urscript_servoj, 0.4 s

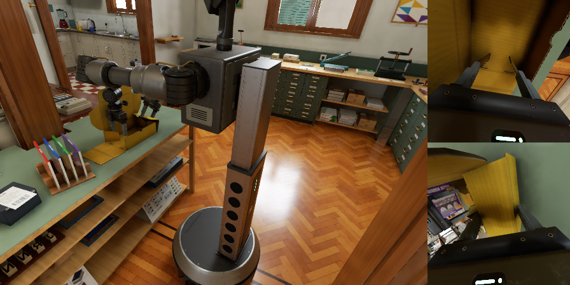R joints 73 27 -90 77 -48 16 138, 580 -70 882, -2 67 -75, 2 -74 -67, 77. L joints 91 11 -115 74 -67 7 65, 583 133 880, 0 1 -100, -100 1 0, 80. Torso joints 775. Base. Camera -361 818 1479, 40 -76 -52, -87 -49 5
servoj([1.2659, 0.4709, -1.5705, 1.3399, -0.8408, 0.2757, 2.4067]) # right
rq_move(76) # right
servoj([1.5880, 0.1863, -2.0074, 1.3003, -1.1624, 0.1270, 1.1287]) # left
rq_move(70) # left
set_torso([0.775])
set_base([0.000, 0.000, 0.0000])

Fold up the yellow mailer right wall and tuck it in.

servoj([1.2650, 0.4687, -1.5707, 1.3346, -0.8402, 0.2778, 2.4041]) # right
rq_move(83) # right
servoj([1.5729, 0.1882, -2.0116, 1.2973, -1.1465, 0.1158, 1.1253]) # left
set_base([0.000, 0.000, -0.0003])
